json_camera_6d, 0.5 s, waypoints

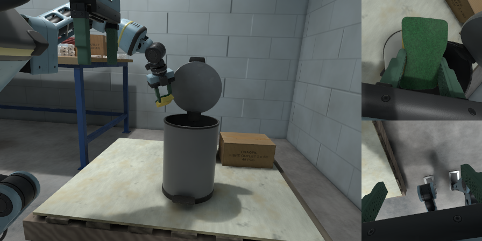R -159 -122 454, -4 97 25, -11 24 -96, 110. L -73 -104 1049, 14 82 55, 89 -35 29, 44. Camera 737, 4 -97 -25
{"right": {"position": [-0.159, -0.122, 0.454], "rotation": [0.993, 0.066, -0.096, -0.110, 0.240, -0.965], "gripper": 0.110}, "left": {"position": [-0.073, -0.104, 1.049], "rotation": [-0.435, -0.453, 0.779, 0.890, -0.349, 0.294], "gripper": 0.044}}

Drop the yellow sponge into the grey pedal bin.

{"right": {"position": [-0.158, -0.122, 0.454], "rotation": [0.993, 0.066, -0.096, -0.109, 0.241, -0.964], "gripper": 0.110}, "left": {"position": [0.019, -0.055, 0.995], "rotation": [-0.524, -0.330, 0.785, 0.825, -0.426, 0.371], "gripper": 0.042}}
